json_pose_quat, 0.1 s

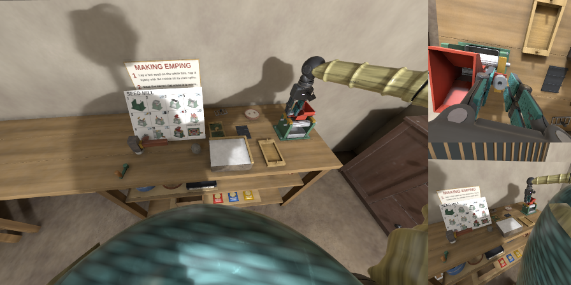R 832 -320 177, -1 -1 -100, -11 99 -1, 30. Camera 126 10 676, 63 10 -77, 15 -99 0
{"arm": {"position": [0.832, -0.320, 0.177], "rotation": [0.006, 0.054, -0.999, 0.004], "gripper": 0.030}}

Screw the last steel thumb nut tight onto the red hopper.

{"arm": {"position": [0.833, -0.320, 0.177], "gripper": 0.000}}
